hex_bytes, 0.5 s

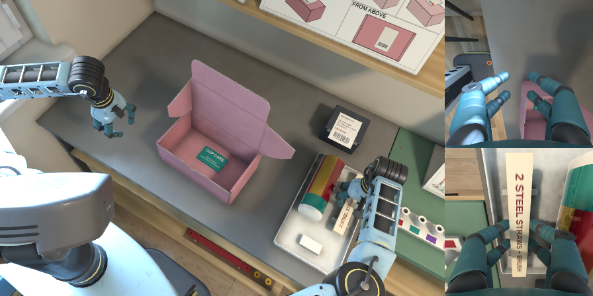R 429 904 319, 0 100 0, -86 0 51, 24, tips 18 -19 131, 19 21 131, -19 21 131, -19 -20 131. L -242 764 487, 8 99 11, 55 -14 82, 29, tips 19 22 131, 19 -23 131, -19 -22 131, -19 22 131. Base. Camera 940, 5 88 48, 100 -5 0

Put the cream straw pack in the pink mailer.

7FA804564800800800E96800800800800800800800800800800800800800800800800800800BDB800800800800800800800800800800800800800800800
